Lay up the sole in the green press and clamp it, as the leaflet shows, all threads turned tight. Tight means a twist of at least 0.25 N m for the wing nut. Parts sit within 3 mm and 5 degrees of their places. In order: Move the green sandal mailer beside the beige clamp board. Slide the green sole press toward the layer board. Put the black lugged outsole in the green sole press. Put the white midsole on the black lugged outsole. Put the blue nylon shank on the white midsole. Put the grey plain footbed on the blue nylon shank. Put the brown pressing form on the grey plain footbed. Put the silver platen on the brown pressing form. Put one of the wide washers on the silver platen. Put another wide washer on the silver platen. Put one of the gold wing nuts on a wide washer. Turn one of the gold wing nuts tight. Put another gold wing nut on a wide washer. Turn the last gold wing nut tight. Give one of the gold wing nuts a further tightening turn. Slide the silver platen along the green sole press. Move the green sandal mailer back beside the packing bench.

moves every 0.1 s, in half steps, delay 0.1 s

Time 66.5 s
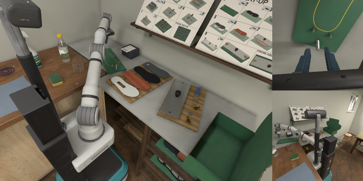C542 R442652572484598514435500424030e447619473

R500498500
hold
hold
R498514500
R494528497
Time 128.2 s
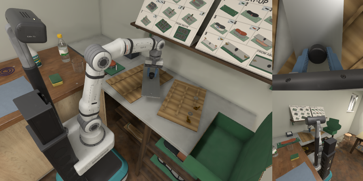C542 R535647458500600500400500508037e461584400

R421482551500478500500
R423484551500480500500
R423484553500480500500
R423486555502478500500
R425488555502478502500
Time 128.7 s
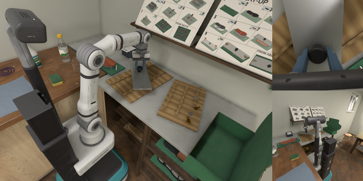C542 R515645471501600499401501490037e455583399

R425490553500480502500
R425492555500480500500
R424492557502480500500
R424492557502478500500
R426494557500478500500
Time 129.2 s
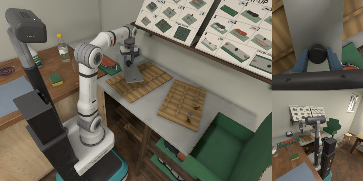C542 R495644485500600500404500471037e452583402

R426498559500480500500
R426498559502480500500
R426500559502480500500
R428500560500478500500
R428502560500478502500
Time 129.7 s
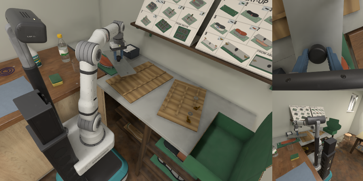C542 R476644500501600500411501454037e451584410

R428504560500478502500
R428504560502480500500
R428504560502480500500
R430506560500480500500
R432508558500480500500
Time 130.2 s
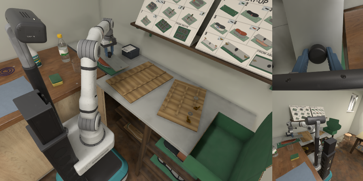C542 R458647516500600500422500438037e448588422

R443506549500484500500
R457502535502488500500
R478498517
hold
R502494500500500500500
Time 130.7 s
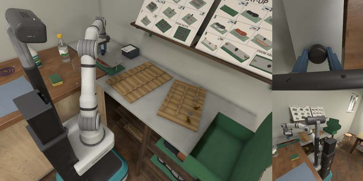C542 R445649527500600500431500428037e444593433

hold
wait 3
R500492498
R500492496
hold
hold
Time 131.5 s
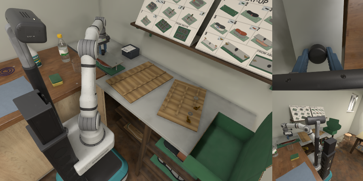C542 R445649527500600500431500428037e444593433

hold
R498504500500498500500
R498514500498498498500
R498516500
R500510498500500498500
R500502496
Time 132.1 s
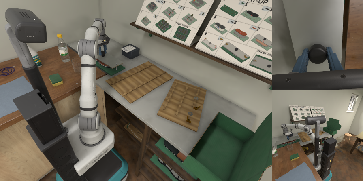C542 R445653527501600499431500428037e444593433

hold
hold
hold
R500502500
R500512500
R500516498
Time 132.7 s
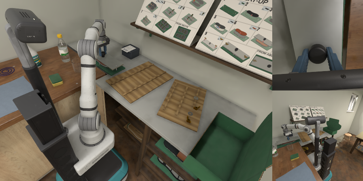C542 R445654527502600500431501428037e444593433

R498512498
hold
hold
hold
R500500498500500500513
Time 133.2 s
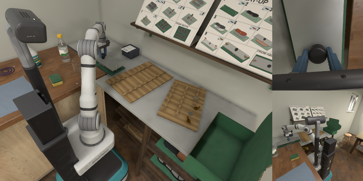C542 R445658527502600500431501428037e444593433

hold
hold
hold
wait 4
R500502502
hold
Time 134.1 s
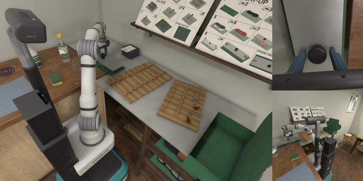C542 R445658526502600500431501428050e444593433

hold
hold
R498498500
R500490500e500492500
R500478500e500478500
R500462500e500462500
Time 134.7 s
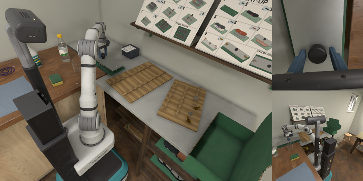C542 R445657527502600500431501428050e444593433

R500450500e500454500
R500440500e500452500
R500446500e500454500
R500452500e500454500
R500456500e500454500
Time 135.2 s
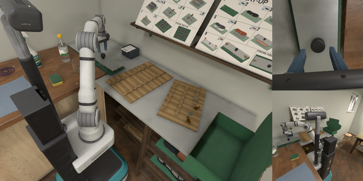C542 R445645527502600500431501428050e444582433

R500454500e500454500
R500456500e500454500
R500456500e500454500
R500458498e500454500
R500466498e500456500
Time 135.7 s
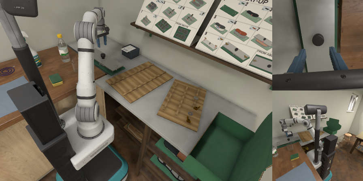C542 R445633527502600500431501428050e444570434

R500482500e500472500
hold
hold
hold
hold
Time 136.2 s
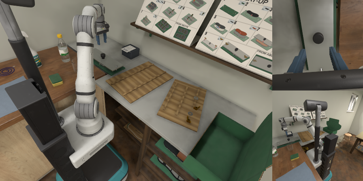C542 R445629527502600500431501428050e444564434

R502482498500500500491
R511470493
R535476476500506500500
R563492460500512498500
R585500448500516498500
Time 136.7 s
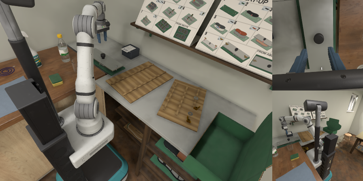C542 R448625525502600500430501429041e445563432

R594502443502516498500
R596504441500518498500
R596504439500518498500
R596504441500518498500
R598506442500516498500
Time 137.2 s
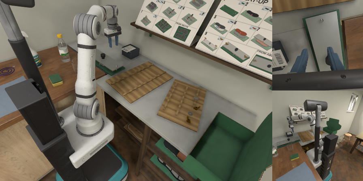C542 R471626511503600500420502440041e451558419

R596510441500518496500
R596514441500518496500
R596514441500518498500
R596516441500516498500
R596520441500516498500
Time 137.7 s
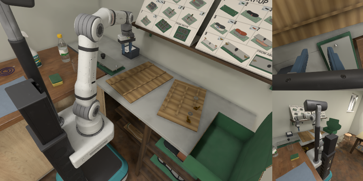C542 R496629496504600501412504453041e455556411

R594524441500516496500
R594528443502518496500
R591532445502518498500
R591534445500516498500
R591538445500516498500
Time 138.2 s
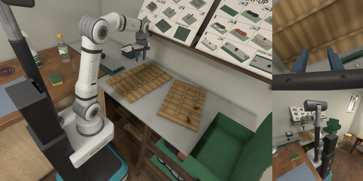C542 R520636481506600502406506467041e461556408

R591540447500516498500
R589542445500516498500
R589542447500516496500
R589542447502516496500
R589542447502516496500
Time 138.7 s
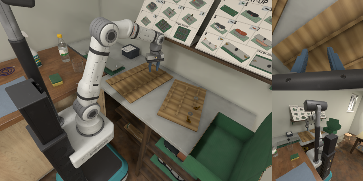C542 R543646467507600501402507481041e471559409

R591542447502516498500
R591538445500516498500
R591534445500516498500
R592528443502516498500
R594520443502518498500
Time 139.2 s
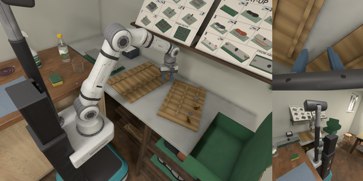C542 R567656453508600502401509495041e485564409

R598514442502518496500
R598512444500518496500
R596508441502518498500
R596506441502518498500
R594506443502516498500
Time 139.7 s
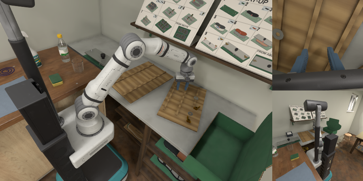C542 R591660438510599503401510511041e501573407

R589508447500516498500
R572506457500512498500
R552504468502510498500
R526500483
R509500493500502498500
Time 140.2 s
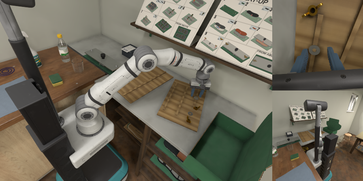C542 R611662426511599503403510523041e515584404

hold
hold
R503508508499510508500
R506516517498522514500
R509524521498526518500
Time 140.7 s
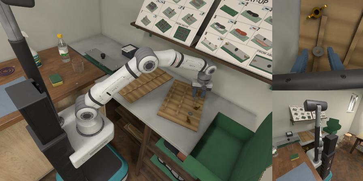C542 R612662426510599503404509526041e517586404

R506524517498522514500
R503522508499512508500
R500518502500504504500
R500510500
R500504498
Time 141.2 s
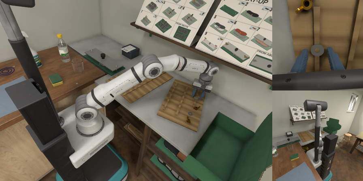C542 R614668429500600500408500540041e524596407

hold
R500498500500500500478
R500500500
hold
hold
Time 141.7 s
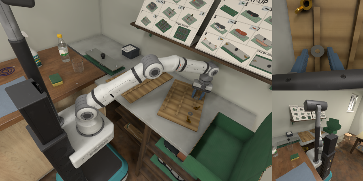C542 R614669429499600500408499540036e524596407

hold
hold
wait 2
R494486503
R482476512
R456478529
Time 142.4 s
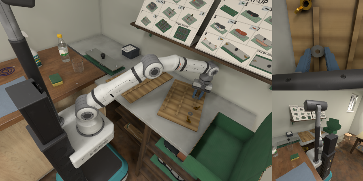C542 R613667429500600500408500540029e524596407

R432490546
R414496558
R408498561500500500500
R406498561
R404496563
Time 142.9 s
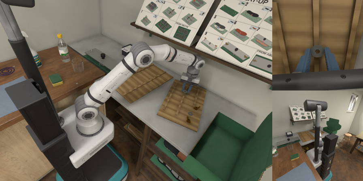C542 R594665442500600500408500540029e511582411

R406494563
R406492563
R406490561
R406490561
R408490561
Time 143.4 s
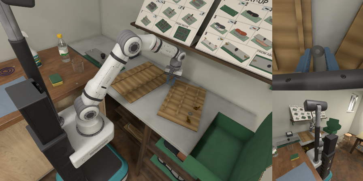C542 R570663458500600500408500540029e496572415

R408490563
R406490563
R406490563
R408490563
R408490561
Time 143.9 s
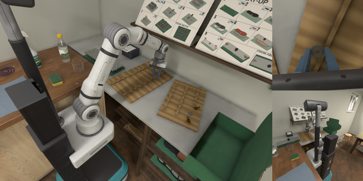C542 R546661474500600500408500540029e482566418

R406488561
R406486561
R408484563
R408482563
R408480561502500500500
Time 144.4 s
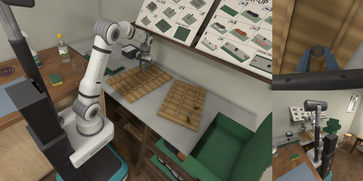C542 R522658490500600500408500540029e471563421

R408480561
R408482561
R408484563
R408484563
R408486563
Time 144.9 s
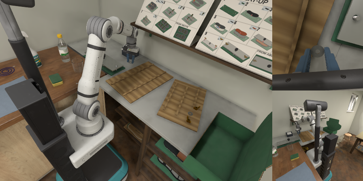C542 R499653506500600500408500540029e463562425

R408488561
R408490563
R408492563
R406496563
R406500563
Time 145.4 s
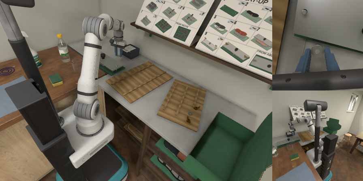C542 R475651522500600500408500540029e455565434

R406502563
R408504563
R408506563
R408508563
R406510563
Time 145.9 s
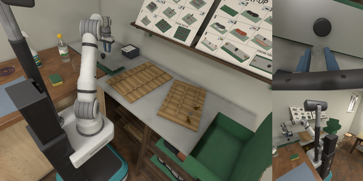C542 R451651538500600500408500540029e447572446

R408512563
R408512561
R410512561
R414512558
R430510546
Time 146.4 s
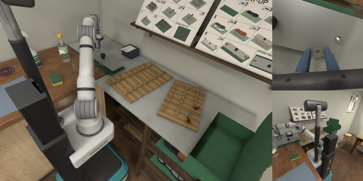C542 R427654554500600499408500540029e437585460

R450508532
R476502517
R491502507
hold
hold
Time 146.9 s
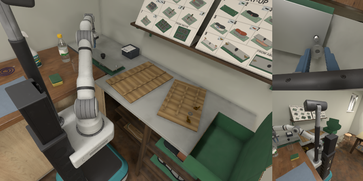C542 R419656560500600500408500540029e432595467

R494502483
R488506468
R488508468
R494510483
R499514496500500500500
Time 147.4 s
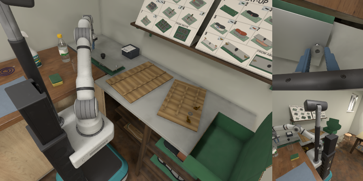C542 R417657555500600500408500540029e431590463

R498512498
R498514498
R500518500
hold
hold
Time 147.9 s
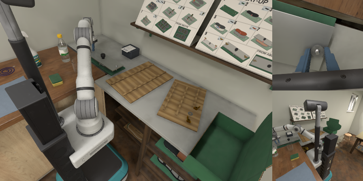C542 R416661555500600500408500540029e431590463

R500500500
hold
R500500500500500500510
hold
hold
hold
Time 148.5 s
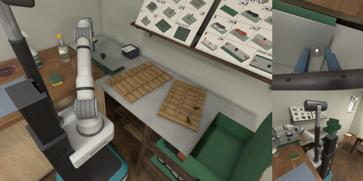C542 R416661555500600500408500540037e431590463

R500498500
R500484500
R500470498
R502458496
R509456489500500500503
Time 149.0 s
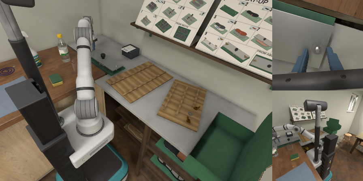C542 R417658554500600500408500540039e431589463

R534462470
R559470447
R577476429
R580480421
R585482420
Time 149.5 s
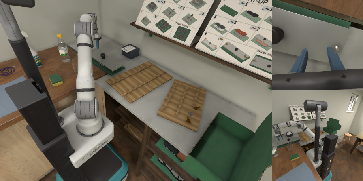C542 R429650543500600500408500540042e436578453

R585484420
R584486422
R584486422
R585488420
R585488420
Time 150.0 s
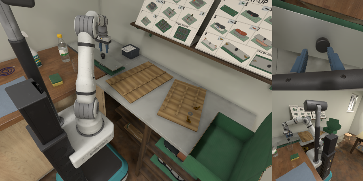C542 R451646523500600501408499540042e445565434

R585490420
R584492422
R584492422
R584492422
R585494420
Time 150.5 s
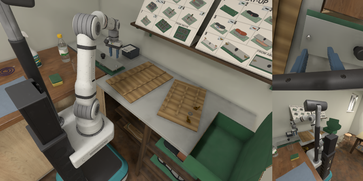C542 R472644503499600501408499540042e451558417

R585496420
R585498420
R586498422
R586500422
R586500422
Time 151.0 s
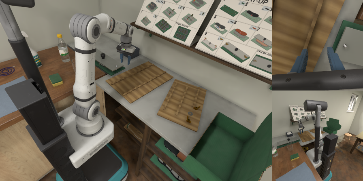C542 R494643483499600501408499540042e453554404

R585502420
R585504420
R586506422
R586506422
R586508422
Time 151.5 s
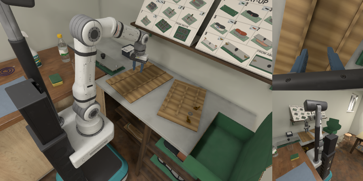C542 R516644462499600501408499540042e455554398

R586508422
R586510422496500500500
R586512422
R586514422
R586516422
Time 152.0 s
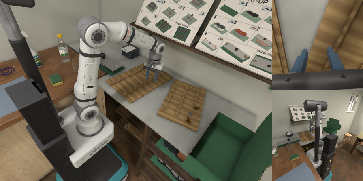C542 R537647442499600500408499540042e461554397

R588518422
R588518424
R586520424
R586520422
R586522422
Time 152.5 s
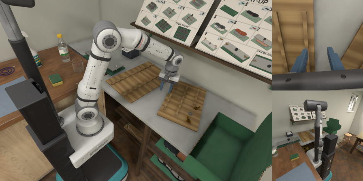C542 R558651422499600500408499540042e474558396

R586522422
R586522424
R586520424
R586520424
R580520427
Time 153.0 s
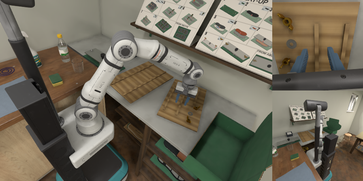C542 R580657402499600500408499540042e491564393

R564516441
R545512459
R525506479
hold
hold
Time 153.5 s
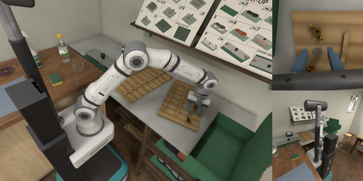C542 R592660391500600500408500540042e503572388

hold
hold
R509516511
R513532524
R517544528
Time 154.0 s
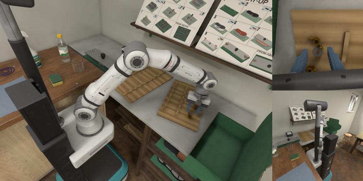C542 R593662392500600500408500540042e504572389

R513540524
R508532513
R503524506
R500512502
hold
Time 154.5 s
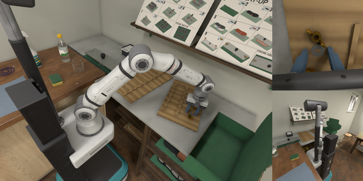C542 R595670397500600500408500540042e509576391

hold
R500500500500500500477
hold
hold
hold
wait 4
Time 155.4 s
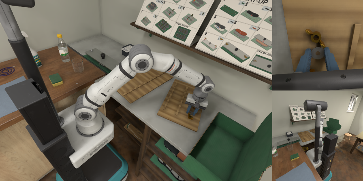C542 R595670397500600500408500540027e509576391

hold
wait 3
R500500498500500500514
hold
hold
hold
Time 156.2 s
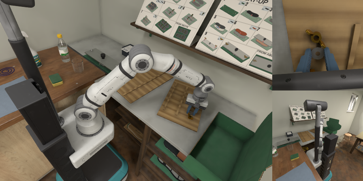C542 R595670396500600500408500540028e509576391

hold
hold
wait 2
R500488502
R498476500
R499464496
